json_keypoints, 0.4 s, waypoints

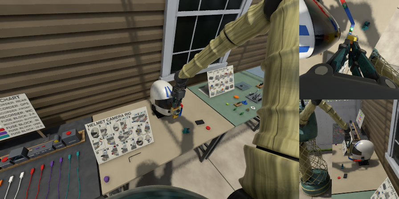R 704 -378 1094, 1 -2 -100, -98 -18 0, 8. Base. Head -15 40. Camera 133 -23 1684, 74 -19 -64, -26 -97 0
{"arm": {"points": [702.9, -375.4, 1214.1, 717.5, -375.1, 1094.2, 690.0, -380.0, 1094.1]}, "base": [0.0, 0.0, 0.000], "head": [-0.258, 0.699]}

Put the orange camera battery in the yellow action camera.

{"arm": {"points": [699.5, -377.0, 1214.7, 710.2, -376.6, 1094.7, 690.5, -380.2, 1094.6]}, "base": [0.0, 0.0, 0.001]}
